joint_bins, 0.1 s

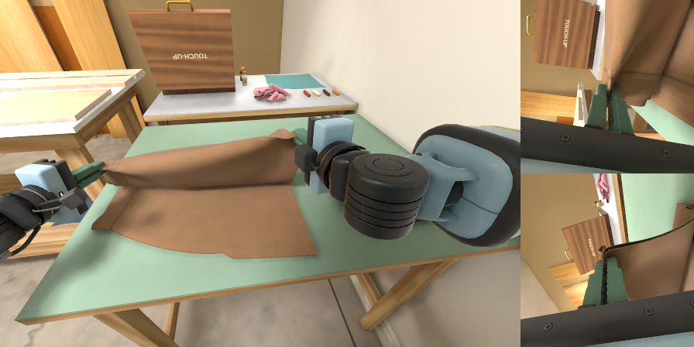R joints 135 46 -96 135 -164 83 3, 574 -143 196, 98 10 -18, -18 -2 -98, 3. L joints 79 64 -46 117 -163 35 -33, 651 298 108, 95 -25 -18, -17 5 -98, 5. Torso joints 275. Base. Head -9 39. Camera 238 -13 387, 77 -12 -63, -15 -99 0

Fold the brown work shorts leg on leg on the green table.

132 128 123 128 128 126 132 0 127 127 129 128 128 128 127 4 129 128 128 128 128 128
